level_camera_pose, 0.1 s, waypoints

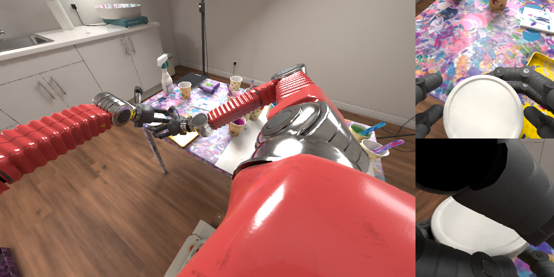R -229 433 475, -89 29 34, 35 0 94, 73, tips 18 -46 147, 18 43 147, -18 39 146, -18 -40 147. L -230 384 481, 10 67 73, 99 0 -14, 89, tips 18 54 147, 18 -51 147, -18 -52 147, -18 52 148. Camera 506, 0 74 67, 100 0 0
R443608369411529534535500594073t500500500i500500500m500500500r500500500 L442596370510567573599500486089t500500500i500500500m500500500r500500500

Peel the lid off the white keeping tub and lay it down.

R443608369410529534535500594059t500509500i500480497m500482497r500520497 L443597371511567573599500486098t500504499i500494499m500495499r500506499
